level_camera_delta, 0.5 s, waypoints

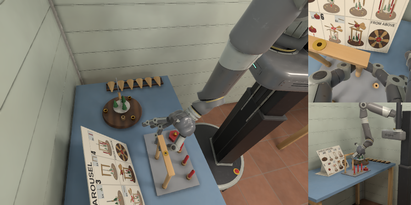R 65 611 300, -62 71 -34, -48 0 88, 11, tips 0 -18 175, 30 103 173, 0 16 177, -30 102 173. Base. Camera 774, 5 76 65, 100 -6 0

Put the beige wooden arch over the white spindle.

R481439542501500498489t500522489i500491503m500465481r500492503
